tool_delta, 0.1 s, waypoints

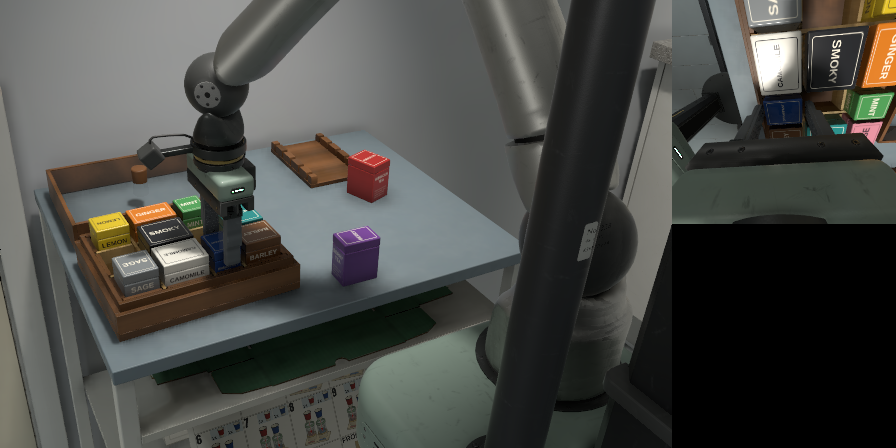R -133 540 870, -1 100 0, -51 0 86, 59. Base. Camera 620, 2 50 87, 100 -4 0

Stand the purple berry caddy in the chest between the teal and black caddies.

R500500486501499501500 B500501500
